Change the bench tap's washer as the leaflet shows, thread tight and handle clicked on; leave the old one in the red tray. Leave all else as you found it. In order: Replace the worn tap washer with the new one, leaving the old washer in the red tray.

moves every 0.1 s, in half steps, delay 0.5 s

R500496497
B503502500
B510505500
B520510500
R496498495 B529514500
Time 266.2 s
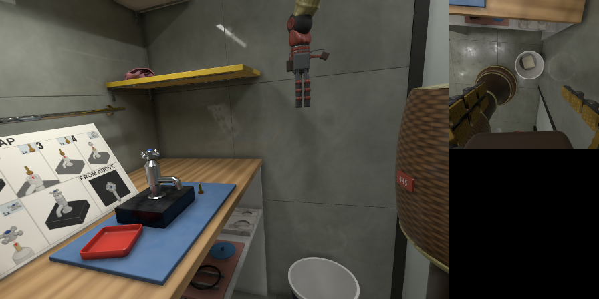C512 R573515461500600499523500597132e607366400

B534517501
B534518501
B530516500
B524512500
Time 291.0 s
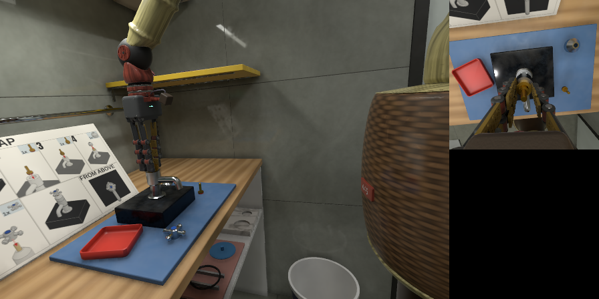C512 R451540401500600500510500600028e526400374

R503496498503382500500
R503496498500382500500
R503496498500384500500
R503496498501384502500
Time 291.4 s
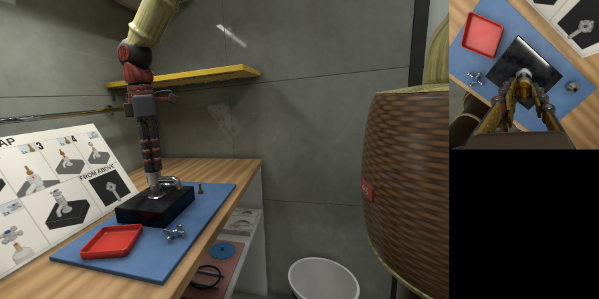C512 R450540401500600500442500581028e526400374

R503496498501384502500
R503496498500384500500
R504496499500390500500
R504496499500428500500
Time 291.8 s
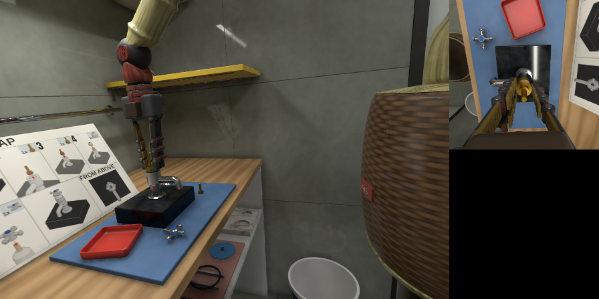C512 R450540401500600500400500502028e526400374

hold
R504496499500496500500
hold
R504496499500500500512
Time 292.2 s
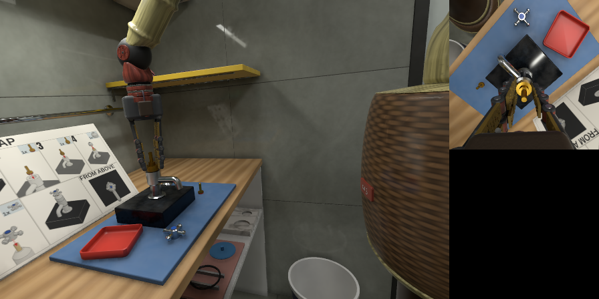C512 R450540401500600500424500436028e526400374

hold
hold
hold
hold
hold
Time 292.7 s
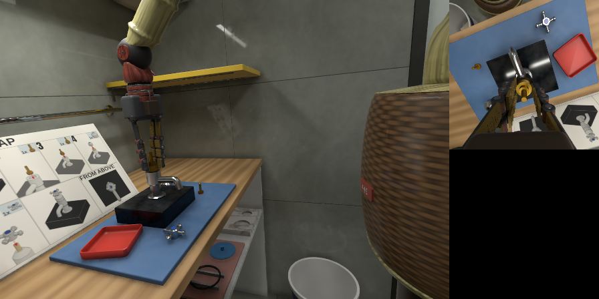C512 R450540401500600500440500420028e526400374

R500496500
hold
R500498500500508500500
R503498500500546500500
R503496500500586500500
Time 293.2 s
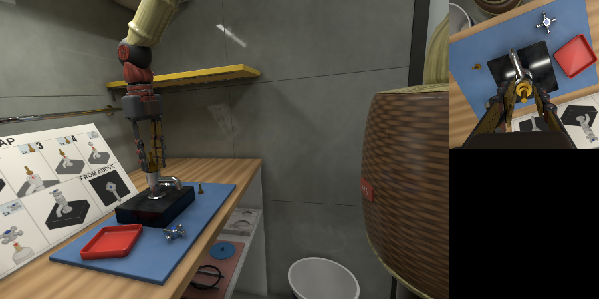C512 R451539400500600500440500420039e526400374

R503496500500610500500
R503496500500614500500
R503498500498614501500
R503496500498614501500
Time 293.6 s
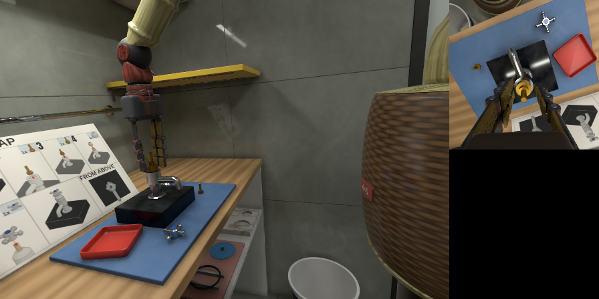C512 R450540401500600500436500423040e526400374

R503496500500614500500
R503496500500614500500
R502496499500614500500
R503496500500614500500
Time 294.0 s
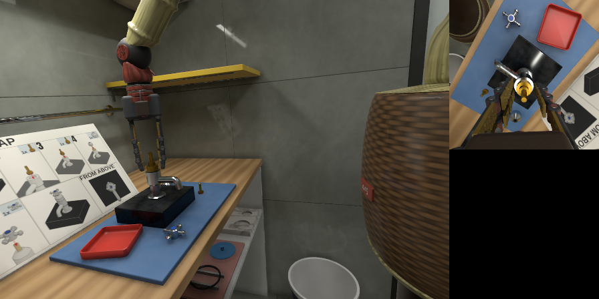C512 R450540401500600500400500498040e526400374

R503496500500614500500
R503498500498614501500
R502496499498614501500
R503496500500614500500
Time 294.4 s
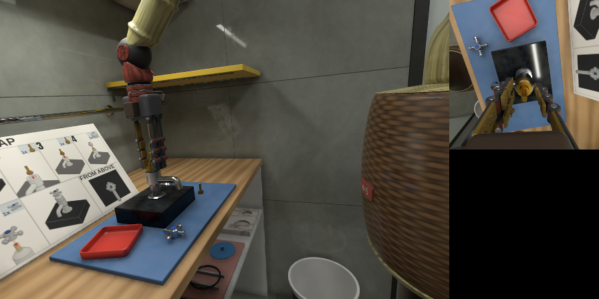C512 R451540401500600500423500564040e526400374

R503496500500614500500
R503498500498614501500
R503496500498614501500
R503496500500614500500
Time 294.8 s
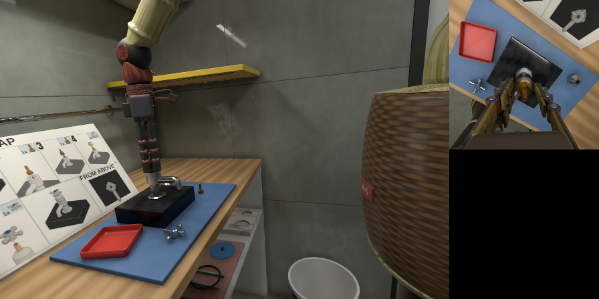C512 R450540401500600500493500600040e526400374

R502496499500614500500
R502496499498616501500
R503496500498616501500
R503496500500614500500
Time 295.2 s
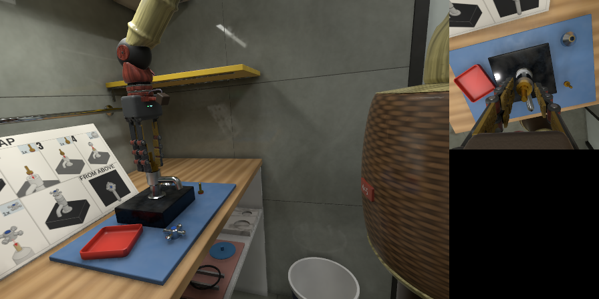C512 R450540401500600500567500574040e526400374

R504498499500614500500
R502498499500614500500
R503496500498614501500
R503496500498614501481
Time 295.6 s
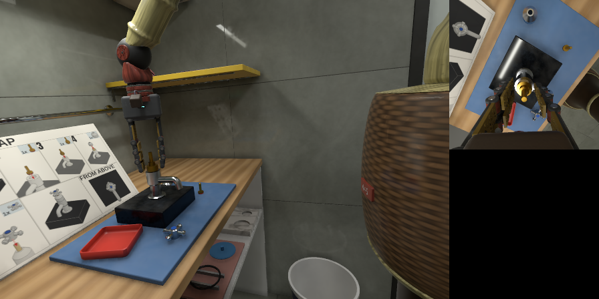C512 R450539401500600500600500492040e526400374

R503496500500614500500
R503496500500606500500
R502496499501570502500
hold
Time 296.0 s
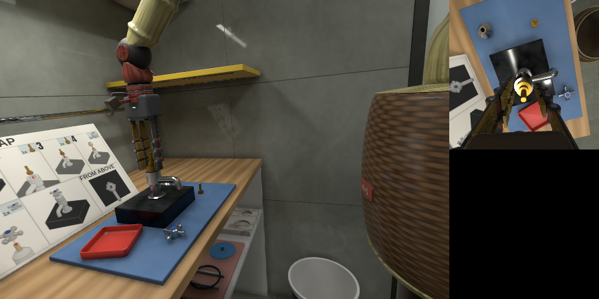C512 R450540401500600500563500422040e526400374

R502496499500504500500
hold
hold
R503496500500454500490
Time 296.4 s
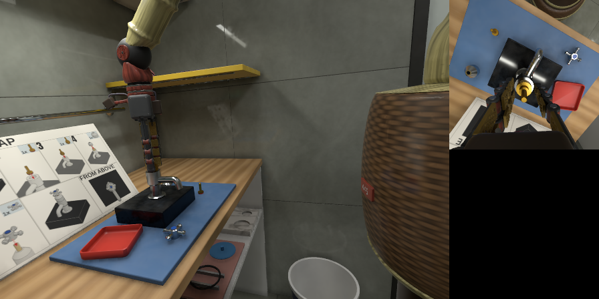C512 R451539401500600500499500400029e526400374

R503496500500410500500
R503496500500388500500
R503496500500386500500
R503496500500386500500
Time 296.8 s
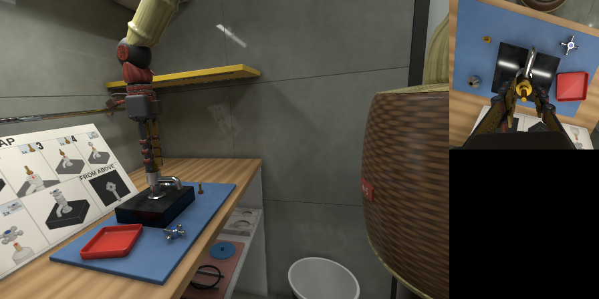C512 R450540401500600500497500400028e526400374

R502496499500386500500
R502496499500386500500
R502496499500384500500
R502496499501384502500
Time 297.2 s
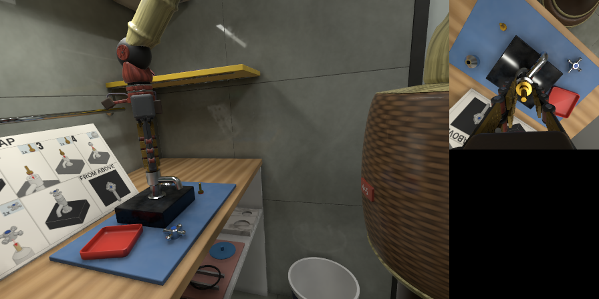C512 R451539401500600500554500416028e526400374

R502496499501386502500
R502496499502386499500
R502496499500386500500
R502496499500386500500
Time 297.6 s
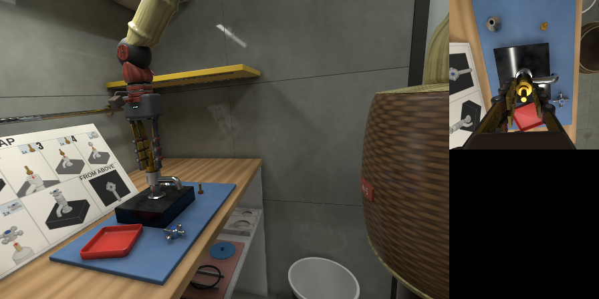C512 R451539401500600500600500491028e526400374

R502496499502386499500
R502496499500384500500
R503496498500384500500
R503496498503386500500
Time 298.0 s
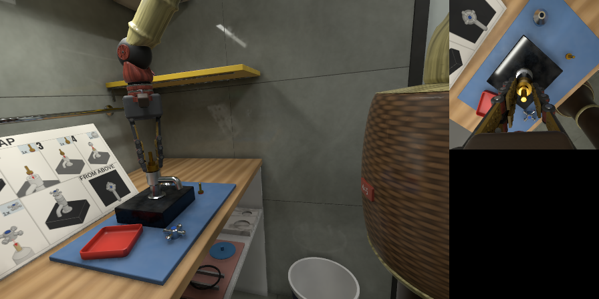C512 R451539401500600500582500558028e526400374

R503496498503386500500
R503496498503386500500
R503496498502386499500
R503496498502386499500
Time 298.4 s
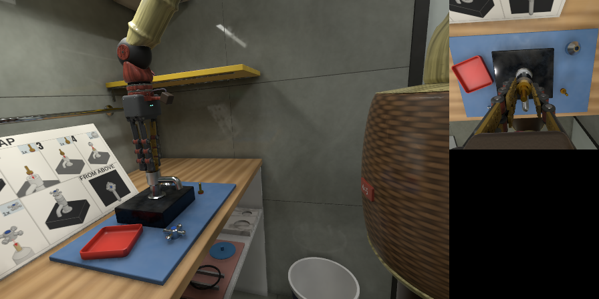C512 R450539401500600500514500599028e526400374

R503496498501386502500
R504496499500386500500
R504496499500386500500
R504496499500386500500
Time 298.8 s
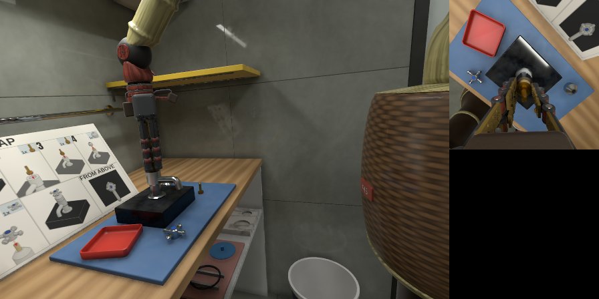C512 R450539401500600500438500579028e526400374

R503496498500386500500
R504496499500384500500
R504496499500392500512
R504498499501430502500
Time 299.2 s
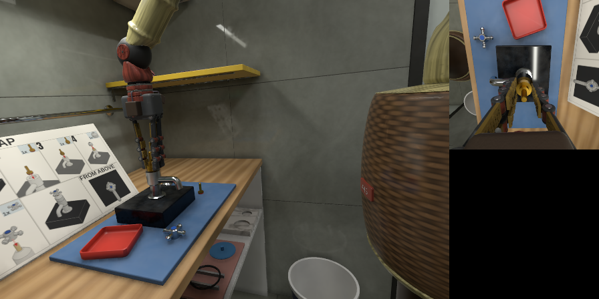C512 R450539401500600500400500510028e526400374

Re482504503
R503498500500496500500
hold
R500496500
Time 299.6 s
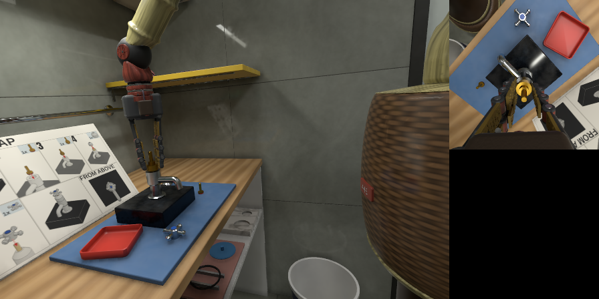C512 R450539401500600500430500428028e526400374

R502496499500508500500
R503496500500544500500
R503496500500586500500
R503496500500610500500
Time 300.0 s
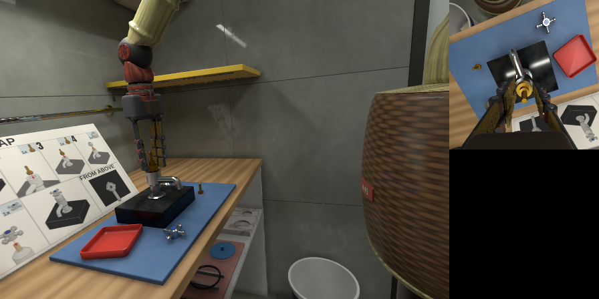C512 R451539401500600500440500420040e526399374

R502496499500614500500
R502496499500614500500
R503496500498614501500
R503496500498614501500
